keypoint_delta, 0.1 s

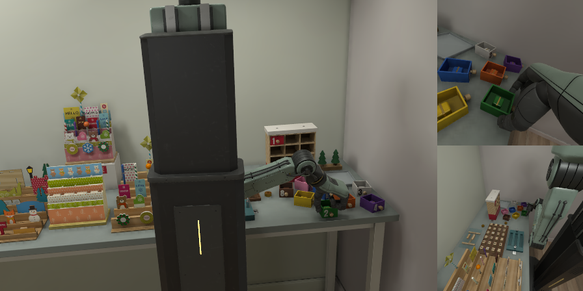R 368 743 1390, -2 96 28, 100 0 8, 39, tips 19 16 149, 20 95 150, 8 52 88, -13 48 78. Base. Camera 781, -2 33 94, 100 5 0

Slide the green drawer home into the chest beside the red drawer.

R500500500495499500504499500t500501500i500501500m500500502r500500502 B500500500
